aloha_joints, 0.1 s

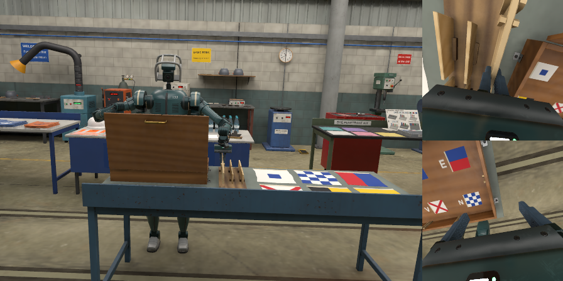R joints 44 61 -38 123 78 -109 50, 367 -289 230, -1 -1 -100, 0 -100 1, 110. L joints 48 45 -39 67 57 -93 7, 533 418 111, 1 0 -100, -1 -100 0, 9. Torso joints 484. Base. Camera 2500 333 663, -98 0 -20, 0 100 3
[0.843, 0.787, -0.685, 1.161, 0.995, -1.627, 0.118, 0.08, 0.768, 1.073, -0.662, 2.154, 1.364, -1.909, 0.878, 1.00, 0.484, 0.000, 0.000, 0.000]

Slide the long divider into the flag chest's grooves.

[0.856, 0.825, -0.687, 1.258, 1.030, -1.685, 0.245, 0.00, 0.767, 1.074, -0.662, 2.154, 1.364, -1.908, 0.878, 1.00, 0.484, 0.000, 0.000, 0.000]
